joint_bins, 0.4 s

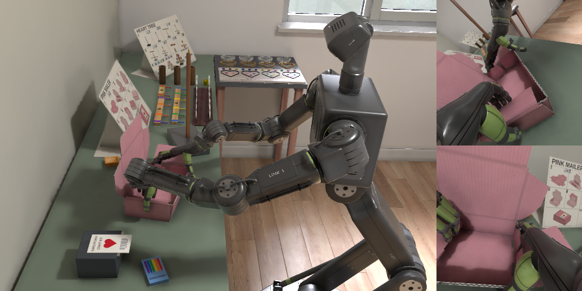R joints 31 25 -42 100 13 -67 74, 561 -92 831, 20 40 -89, 94 -33 6, 96, tips 15 -37 106, 23 134 103, 4 131 108, -12 131 105, -31 125 84. L joints 64 16 -56 45 92 -72 -77, 605 86 835, 8 -6 -99, -1 100 -6, 54, tips 15 -13 125, 20 -82 125, 3 -82 125, -12 -80 121, -28 -80 109. Torso joints 408. Base. Camera 263 1307 1755, 9 -87 -49, -99 -12 4

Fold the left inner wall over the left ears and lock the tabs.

128 128 128 128 128 128 128 255 128 128 128 127 124 130 128 128 128 128 128 128 128 128 128 128 128 128 128 128 128 128 103 129 128 127 128 128 128 128 128 128 128 128 128 128 128 128 128 128 128 128
